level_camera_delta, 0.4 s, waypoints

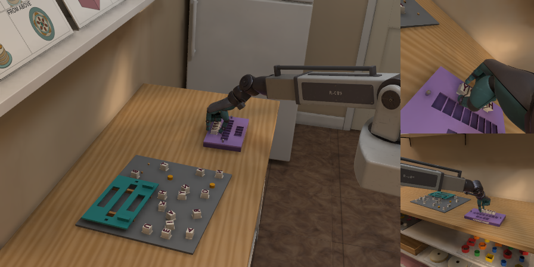R 101 910 1813, -6 100 0, -97 -6 23, 15, tips 15 22 122, 15 72 123, 7 33 77, -8 29 70, -18 31 62. Base. Camera 1753, 2 46 89, 100 -5 0

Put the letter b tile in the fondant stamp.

R493475493500500500501t500500500i500501500m499502507r500502508l500502506
